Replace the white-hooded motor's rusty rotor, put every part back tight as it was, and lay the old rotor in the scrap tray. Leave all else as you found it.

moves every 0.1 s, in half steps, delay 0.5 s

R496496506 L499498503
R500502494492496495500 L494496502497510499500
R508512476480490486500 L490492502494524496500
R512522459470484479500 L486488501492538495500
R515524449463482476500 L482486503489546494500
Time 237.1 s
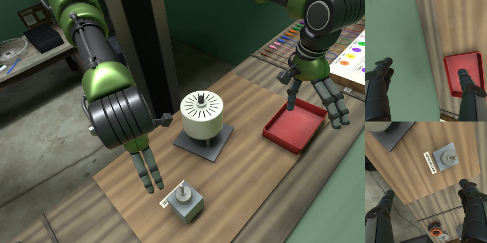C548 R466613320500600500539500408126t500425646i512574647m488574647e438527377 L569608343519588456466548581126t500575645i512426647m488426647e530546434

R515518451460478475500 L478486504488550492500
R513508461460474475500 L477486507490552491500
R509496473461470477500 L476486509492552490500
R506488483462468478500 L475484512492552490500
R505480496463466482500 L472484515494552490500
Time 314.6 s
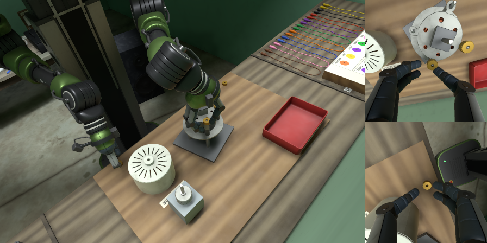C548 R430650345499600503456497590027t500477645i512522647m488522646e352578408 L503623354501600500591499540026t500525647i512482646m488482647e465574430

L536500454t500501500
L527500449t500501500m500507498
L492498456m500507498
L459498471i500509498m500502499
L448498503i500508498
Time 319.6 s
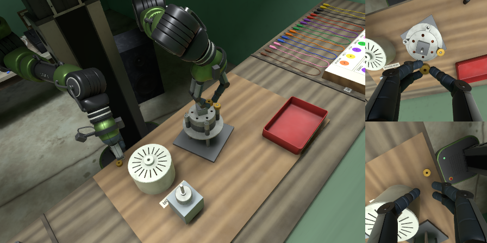C548 R437640347499600502459497591023t500479645i512519646m488519646e355579403 L509609364500600500592500540011t500514645i512486647m488487646e466576436

R623438540499518498500t500493503m500505502 L552572617
R623438540499518498500i500505502 L552574617500500500500
R623438540499516498500 L552574617
R622440538500516500500 L552572617500500500500
R622446538500518500500 L551572615
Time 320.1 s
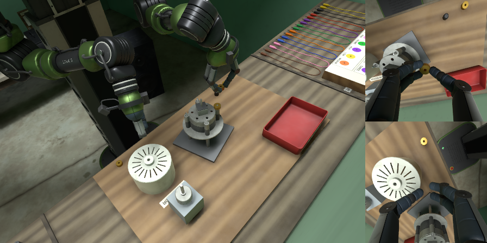C548 R459625354499600502470498595010t500487642i512514644m488514645e372582393 L519617386499600500592501539011t500514645i512486647m488487646e464581453

R624456538500518500500 L551572615500500500500
R622486538499518498500 L551574615
R618516538497516499500 L550574612
R601536534497514499500 L543574599
R581538526499512498500 L533572579
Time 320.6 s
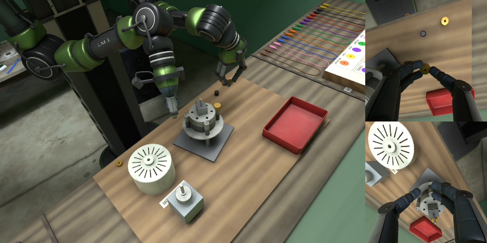C548 R483613362500600501481499598021t500480645i512519647m488518647e397580389 L530632409498600500592502539011t500514645i512486647m488487646e457582466

R551528516 L520562550499500498500
L508546527
L502526510
L499512503
hold
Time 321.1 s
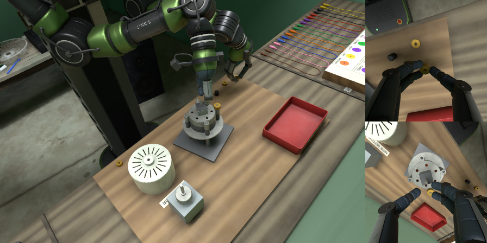C548 R507612369499600500493500600021t500480645i512519647m488518647e421571390 L540647431497600499592503539011t500514645i512486647m488487646e452582470

R498498501500500500500
hold
hold
hold
R496498500
